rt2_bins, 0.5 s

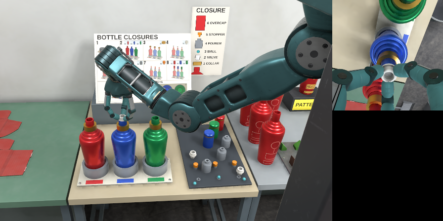R 471 352 251, 1 0 -100, -92 39 -1, 15, tips 0 -15 151, 15 9 151, -13 7 151. Base. Camera -422 391 839, 82 -17 -54, -19 -98 2

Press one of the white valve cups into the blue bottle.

0 128 129 140 128 128 128 195 128 127 129 128 128 129 128 128 129 128 128 128
